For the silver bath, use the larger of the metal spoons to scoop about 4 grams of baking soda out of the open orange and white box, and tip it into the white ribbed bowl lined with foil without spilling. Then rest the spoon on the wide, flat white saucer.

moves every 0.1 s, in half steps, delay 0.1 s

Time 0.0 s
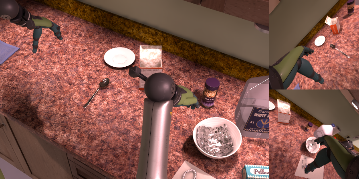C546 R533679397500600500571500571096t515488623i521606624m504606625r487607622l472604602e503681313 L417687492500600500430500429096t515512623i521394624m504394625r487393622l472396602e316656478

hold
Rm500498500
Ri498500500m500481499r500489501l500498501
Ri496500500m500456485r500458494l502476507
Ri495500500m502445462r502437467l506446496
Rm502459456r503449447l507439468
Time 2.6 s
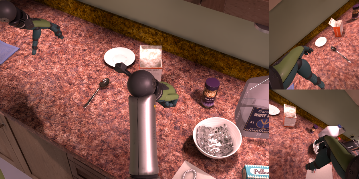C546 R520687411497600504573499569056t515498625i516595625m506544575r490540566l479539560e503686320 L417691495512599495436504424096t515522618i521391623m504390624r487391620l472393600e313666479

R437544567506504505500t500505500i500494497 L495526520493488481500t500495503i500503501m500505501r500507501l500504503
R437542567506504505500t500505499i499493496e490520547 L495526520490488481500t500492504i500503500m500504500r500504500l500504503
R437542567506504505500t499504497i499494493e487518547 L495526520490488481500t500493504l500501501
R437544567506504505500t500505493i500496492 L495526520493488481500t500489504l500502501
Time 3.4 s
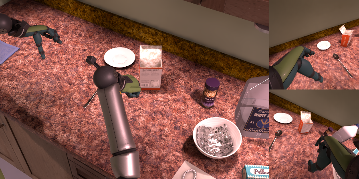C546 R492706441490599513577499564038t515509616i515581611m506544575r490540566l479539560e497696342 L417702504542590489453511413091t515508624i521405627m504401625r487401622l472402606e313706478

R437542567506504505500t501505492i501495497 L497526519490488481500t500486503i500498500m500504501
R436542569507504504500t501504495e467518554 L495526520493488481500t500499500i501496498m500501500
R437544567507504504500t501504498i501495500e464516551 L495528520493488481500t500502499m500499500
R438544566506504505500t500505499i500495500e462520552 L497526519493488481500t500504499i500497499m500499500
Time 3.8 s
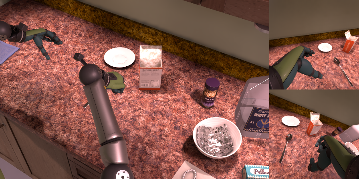C546 R478716456487597518579499562028t516516607i516575607m506544575r490540566l479539560e490701354 L416707508555583488462512408083t515500626i521402626m504403626r487401622l472402606e314721473

R436544569506504505500t500505500i500495500e463504550 L497528519490488481500t500489501i500504501m500503500
R436544569506504505500t500505500i500495500e470478545 L497528519490488481500t500501500i500501500m500499500
R440546564506504505500i501495500e474464541 L497526519493488481500t500504499
R441554563506504505500i501495500e471464541 L498526517493488481500m500498500
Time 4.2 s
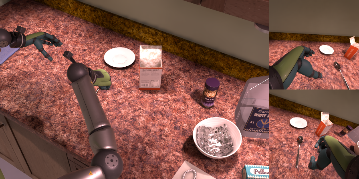C546 R464725471483596522580500559019t516522607i517569608m506543575r490540566l479539560e482701365 L416713512568573489472511404082t515500626i521403626m504402626r487401622l472402606e315733466

R442562558506504505500t501502500i501495500e465468541 L497528519492488482500
R452568551507504504500t501503500i500495500e462488539 L498526517492490482500
R464572540t501504500i500495500e462518530 L498522514493492483500
R477568525503502503500t500505500i500495500e470532519 L499516510495492488500
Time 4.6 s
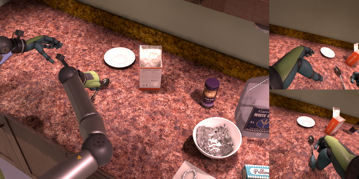C546 R453739483481594527582500557013t517525607i518563608m506543575r490540566l479539560e474695374 L416718516578562491481509402089t515505625i521402625m504401626r487401622l472402606e317742458

R486552512t500504500i500495500 L499510507497494492500
R497530503t500504500i500495500 L500506503
Rt500504500i500495500
R500502500t501504500i501495500
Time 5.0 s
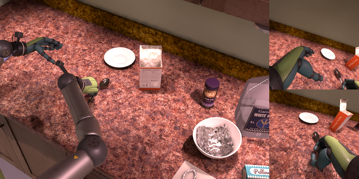C546 R451749485480594528582500557005t517530607i518558608m506543574r490540566l479539560e470701377 L416720517581558492485507401089t515505625i521402625m504401626r487401622l472402606e318746455

Rt501504499i501495499
Rt500504499i501495499
Rt500504500
R500502500t500503500
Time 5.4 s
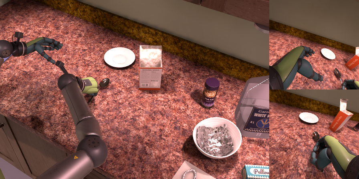C546 R451749485480594528582500557000t518535606i519552608m506543574r490540566l479539560e470701377 L416720517581558492485507401089t515505625i521402625m504401626r487401622l472402606e318746455

R501514499t500504500
R504526496t500504500
R504530496t500505500
R501524496t500503500
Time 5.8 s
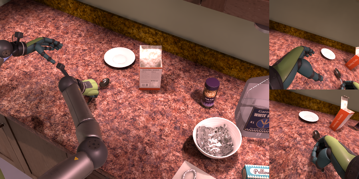C546 R451753485480594528582500557000t518539607i519551608m506543575r490540566l479539560e470702376 L416720517581558492485507401089t515505625i521402625m504401626r487401622l472402606e318746455

R500512497t500502498i500497498m500500498r500500498l500500498
R501504499t500502498i500497498m500500497r500500497l500500497
Rm500500497r500500497
Rm500500497r500500497l500500498
Rm500500497r500501498l500501498
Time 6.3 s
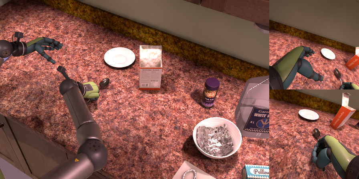C546 R451755484480594528582500557000t517540606i519551607m506543572r490540563l479539557e470704376 L416720517581558492485507401089t515505625i521402625m504401626r487401622l472402606e318746455

R500504500m500500497r500501498
R500508500
R500508500r500501499
R499508501t500502499
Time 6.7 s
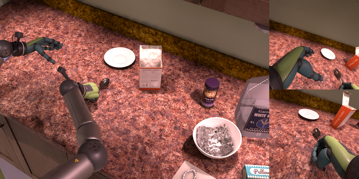C546 R451756484480594528582500557000t517540606i519551607m506544568r490541561l478540555e470705376 L416720517581558492485507401089t515505625i521402625m504401626r487401622l472402606e318746455

R499508501
R500500500t500501499
hold
hold
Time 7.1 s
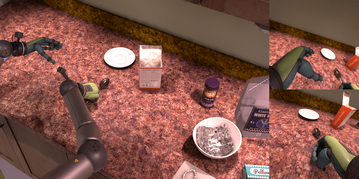C546 R451756484481594528582500557000t517539606i519551607m506543568r490541561l478540555e470705376 L416720517581558492485507401089t515505625i521402625m504401626r487401622l472402606e318746455

hold
hold
hold
R504498496500506500500
R508496491500510500500t501499499i500503500m500500501r500500501
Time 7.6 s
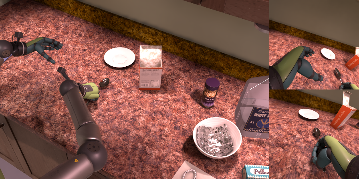C546 R452756484481594528582500557000t517539606i519551607m506543568r490541561l478540555e470705376 L416720517581558492485507401089t515505625i521402625m504401626r487401622l472402606e318746455

R514496488500514500500t500493500i499510501m500499503r500499503l501499502
R516498488500516500500t500489501i498515501m500500505r500498504l500499504
R516500488500516500500m500500505l500499504
R516500488500516500500t500494500m500500502r500500502l500500502
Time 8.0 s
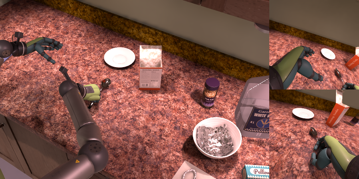C546 R454756482484594530588500547007t517531607i518562608m506543572r490540564l479539558e470705375 L416720517581558492485507401089t515505625i521402625m504401626r487401622l472402606e318746455

R515500489500516500500m500500501
R515500492500514500500r500501501
R514500494500512500500t500501500i500499500
R512502492499512499500t500501500
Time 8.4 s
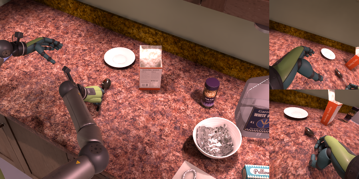C546 R458756480487594532593500537012t517528606i517566608m506543574r490540566l479539559e471706375 L416720517581558492485507401089t515505625i521402625m504401626r487401622l472402606e318746455

R510502495499510499500
R510498495500510500500
R508486497500508500500
R507476498499506501500
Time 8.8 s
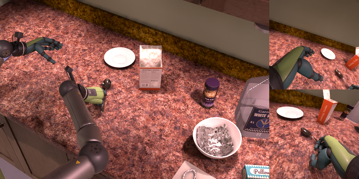C546 R460755479490594533595500530011t517528606i517565608m506543574r490540566l479539559e471706375 L416720517581558492485507401089t515505625i521402625m504401626r487401622l472402606e318746455

R506472500499508507500e503480503
R511476499499514513500
R517486499498520517500
R518494500497524521500
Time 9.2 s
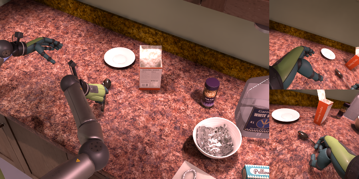C546 R462750478487593533597506522011t517528606i517565608m506543574r490540566l479539559e471703375 L416720517581558492485507401089t515505625i521402625m504401626r487401622l472402606e318746455

R518500500497524521500e493492507
R516502501498524520500e496482507
R513500501499518516500e497486506
R508500500498512511500
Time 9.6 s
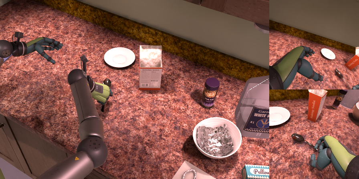C546 R466750479478591535598522504011t517528606i517565608m506543574r490540566l479539559e470701377 L416720517581558492485507401089t515505625i521402625m504401626r487401622l472402606e318746455

hold
hold
hold
R503504497
R503508494
